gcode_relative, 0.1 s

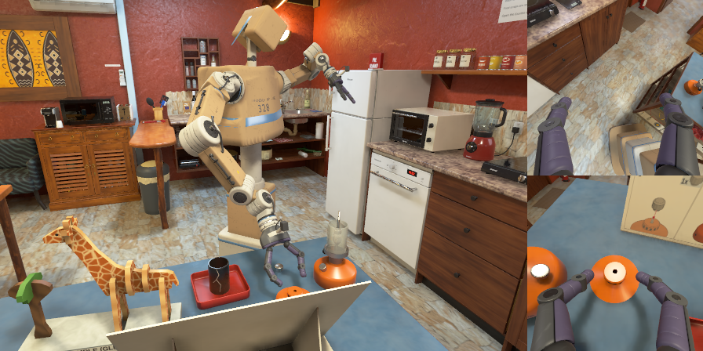R 410 -547 64, 61 -42 -67, -57 -82 0, 62, tips 0 -39 146, 0 39 146. L 364 329 473, 65 -20 -73, -10 -98 18, 126, tips 0 75 146, 0 -74 147. Base. Camera 669 -1259 614, -41 86 -32, 90 43 0

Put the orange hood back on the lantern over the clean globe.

T1 G91 G1 X0.0 Y0.0 Z0.0 A0.0 B0.0 C0.0 S62.0
